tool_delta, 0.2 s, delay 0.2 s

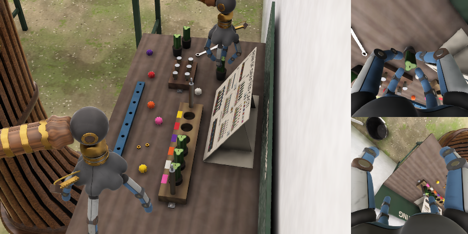R -195 948 644, 0 100 0, 17 0 99, 195, tips 0 -110 179, 109 0 179, 0 109 179, -109 0 179. L 189 1216 1584, 0 100 0, 95 0 -32, 53, tips 0 37 178, 37 0 179, 0 -36 179, -37 0 179. Base. Camera 1328, -1 71 71, 100 2 0

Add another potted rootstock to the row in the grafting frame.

R500500500500500500500 L500500517500500500499i500500499m500500500r500499500 B500500500
